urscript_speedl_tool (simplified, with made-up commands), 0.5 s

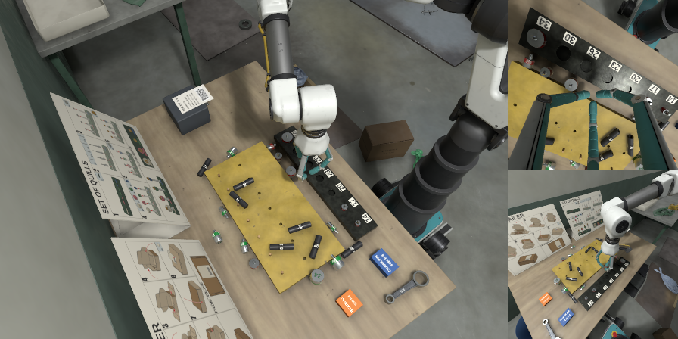R 116 871 486, 1 100 0, 52 -1 -86, 13, tips 0 -13 200, 11 6 199, -11 6 199. Base. Camera 946, -3 87 50, 100 4 0

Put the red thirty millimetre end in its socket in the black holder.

speedl(in_tool([-0.024, -0.055, 0.037, -0.01, -0.02, 0.19]), a=5)
rq_move(230)
set_thumb([0.000, 0.000, 0.000])
set_index([0.000, 0.000, 0.000])
set_middle([0.000, 0.000, 0.000])
set_base([0.000, 0.000, 0.000])
